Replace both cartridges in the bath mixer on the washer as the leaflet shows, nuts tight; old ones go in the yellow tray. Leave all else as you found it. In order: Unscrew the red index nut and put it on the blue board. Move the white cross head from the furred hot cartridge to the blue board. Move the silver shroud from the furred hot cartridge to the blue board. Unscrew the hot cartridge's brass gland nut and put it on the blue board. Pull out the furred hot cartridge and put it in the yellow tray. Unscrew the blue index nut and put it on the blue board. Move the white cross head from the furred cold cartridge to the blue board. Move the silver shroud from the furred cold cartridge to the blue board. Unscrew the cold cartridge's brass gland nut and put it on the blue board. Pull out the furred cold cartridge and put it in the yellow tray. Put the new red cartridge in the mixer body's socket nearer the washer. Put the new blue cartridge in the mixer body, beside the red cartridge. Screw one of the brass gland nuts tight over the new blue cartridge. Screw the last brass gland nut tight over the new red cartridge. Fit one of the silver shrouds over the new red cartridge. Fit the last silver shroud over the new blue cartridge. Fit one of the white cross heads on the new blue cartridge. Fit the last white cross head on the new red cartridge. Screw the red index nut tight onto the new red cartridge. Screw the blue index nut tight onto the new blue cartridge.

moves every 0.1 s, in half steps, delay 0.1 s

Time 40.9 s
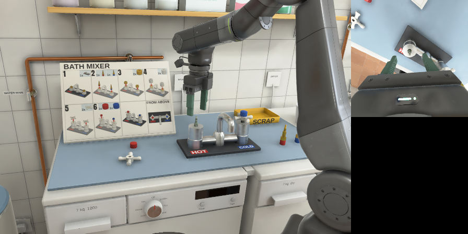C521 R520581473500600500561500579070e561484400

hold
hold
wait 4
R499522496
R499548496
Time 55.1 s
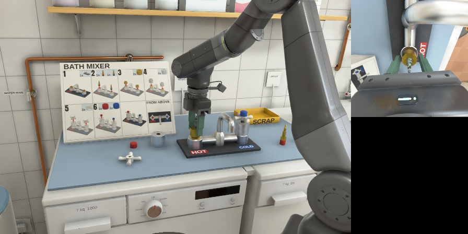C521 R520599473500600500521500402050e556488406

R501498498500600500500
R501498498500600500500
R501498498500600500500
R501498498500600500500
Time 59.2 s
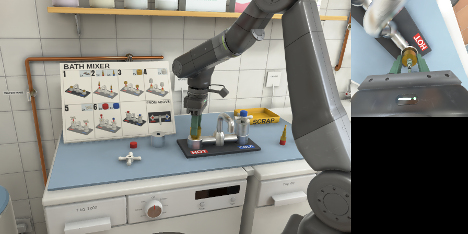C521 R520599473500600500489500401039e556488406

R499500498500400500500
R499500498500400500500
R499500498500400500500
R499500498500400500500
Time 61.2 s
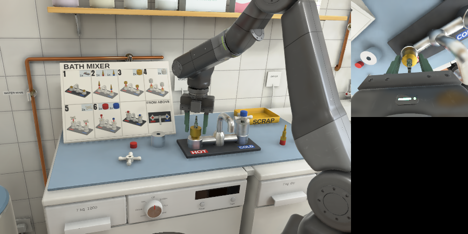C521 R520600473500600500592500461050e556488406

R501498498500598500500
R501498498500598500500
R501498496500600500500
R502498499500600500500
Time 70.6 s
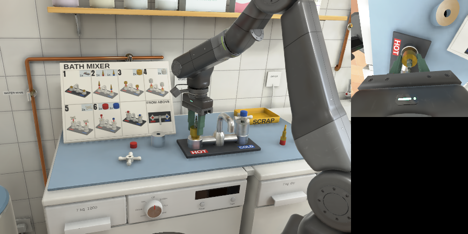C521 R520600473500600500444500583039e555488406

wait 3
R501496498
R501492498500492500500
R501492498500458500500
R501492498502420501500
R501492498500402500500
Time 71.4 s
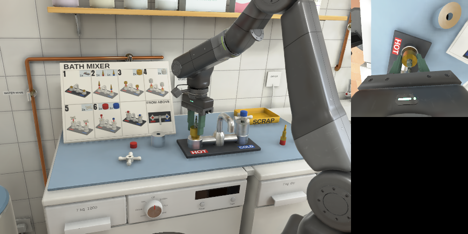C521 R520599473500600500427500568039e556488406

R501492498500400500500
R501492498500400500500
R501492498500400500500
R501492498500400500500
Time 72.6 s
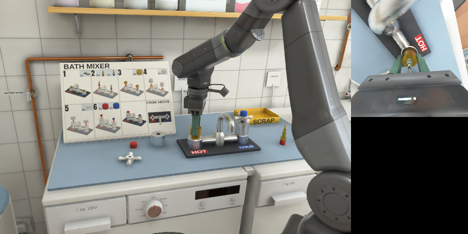C521 R520599473500600500498500400039e556488406

R499494498500400500500
R499494498500400500500
R501494498500400500500
R501494498500400500500
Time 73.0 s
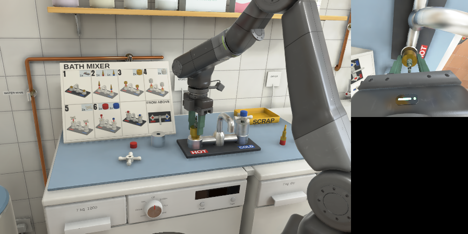C521 R520599473500600500568500427039e556488406

R501494496500400500500
R501494496500400500500
R501494496501400498500
R501498498501402498500
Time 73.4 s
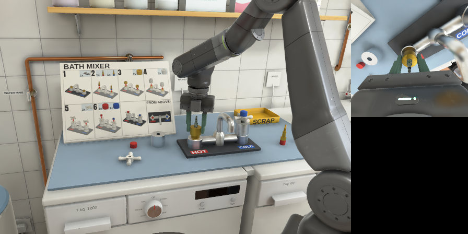C521 R520599473500600500600500496039e556487405

R501500498500408500500
R501498498500442500500
hold
hold
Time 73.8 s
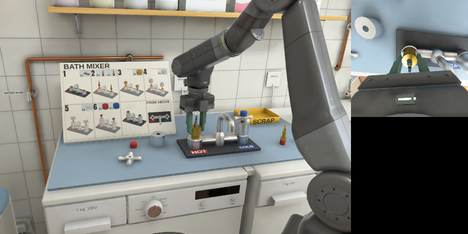C521 R520599473500600500588500548039e556488405

hold
R503476497
R503454497
R501440498
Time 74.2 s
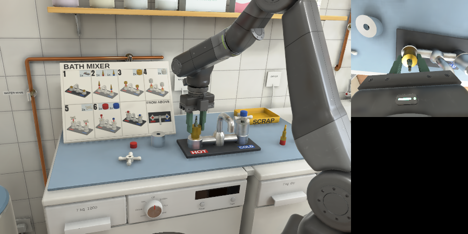C521 R520595473500600500588500547039e558486403

R501440498
R501440498
R497444497500504500500
R482458489500522500500
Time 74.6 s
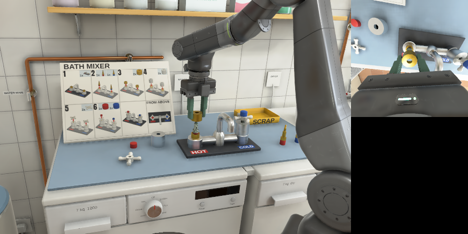C521 R520582473500600501588500547039e561484399

R464480475500544500500
R442510463500560500500
R427536456499570502500
R424556453499576502500
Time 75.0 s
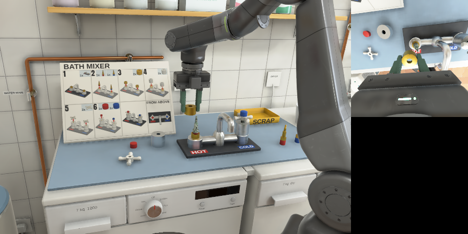C521 R510581467500600500599500512039e556485397

R429564457500578500500
R440574462500578500500
R451582467499574502500
R467582478499568502500
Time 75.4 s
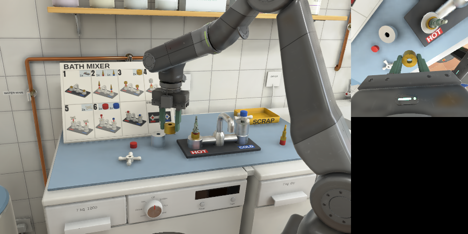C521 R495597458501600500589499454039e545490400

R481576486500556500500
R491560493502534501500
R499540498501514502500
R502518499
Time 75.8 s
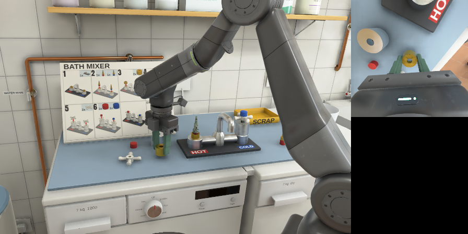C521 R491612456500600500568500427039e538495403

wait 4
R502500501
hold
hold
R502500501500500500519
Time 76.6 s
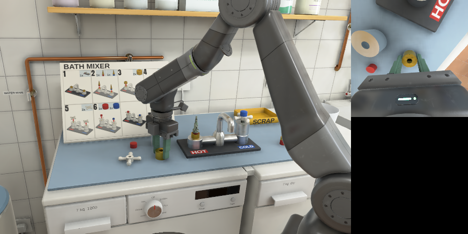C521 R491614456500600500568500426039e538495403

hold
hold
hold
hold
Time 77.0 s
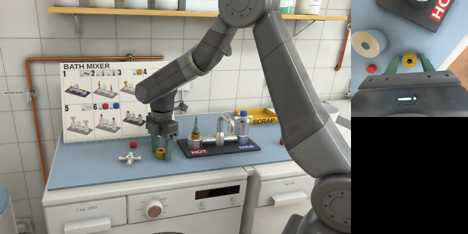C521 R491614456500600500568500426058e537495403

hold
R502482499
R502454499
R506426502500514500478
R511408505500536500500
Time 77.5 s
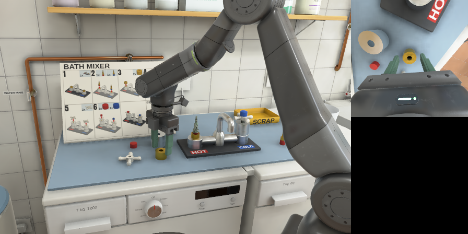C521 R491605456500600500564500424058e542492401

R525404514500554500500
R543410523500566500500
R559424534500572500500
R573442542498576499500
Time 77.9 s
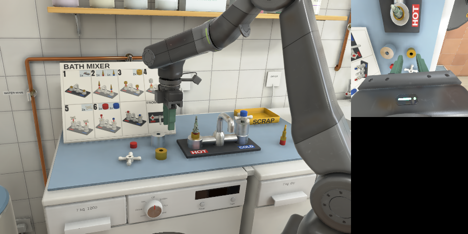C521 R500586462499600500522501402036e553486397

R578462545498576499500
R577480543501574498500
R565494535501568498500
R549502525500560500500
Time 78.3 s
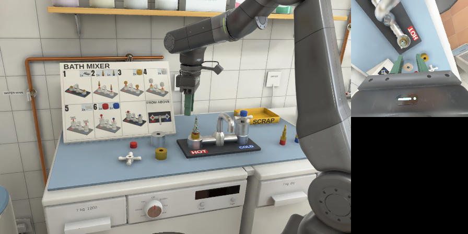C521 R516580471500600500466500406036e560484399

R529506515500542500500
R513502506501518498500
hold
hold
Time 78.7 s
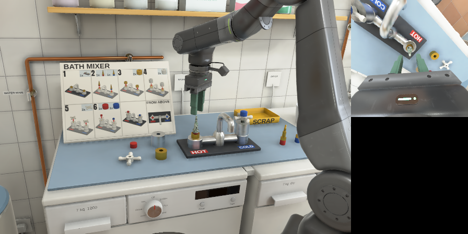C521 R520581473500600500448500414036e561484400

hold
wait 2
R499498496
hold
hold
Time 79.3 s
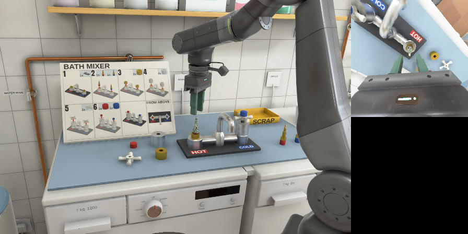C521 R520581473500600500448500414036e561484400

hold
R502520499
R502540499
R501550498
R501550498
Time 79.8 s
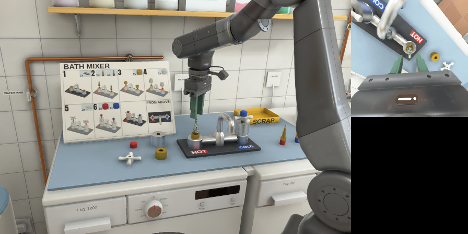C521 R520587473500600500449500414036e559485402

R501544498
R501532498
R502516499
hold
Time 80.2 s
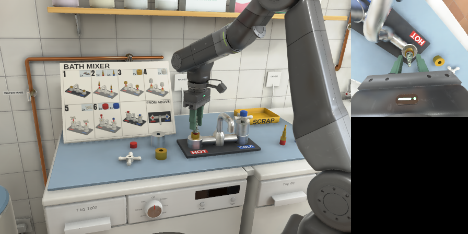C521 R520596473500600500449500414036e556487405

hold
R501498496500502500464
hold
hold
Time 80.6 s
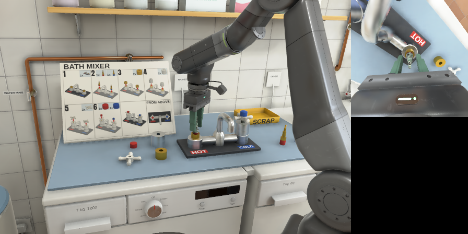C521 R520596473500600500448500415036e557487405

hold
hold
hold
hold
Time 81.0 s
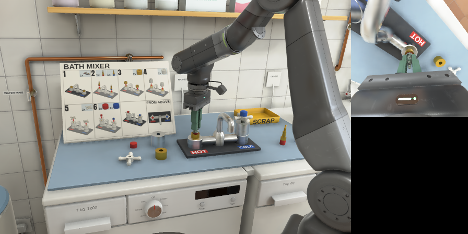C521 R520596473500600500448500415012e557487405

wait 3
R501486498
R501474498
R501468498
R503468503502502501500
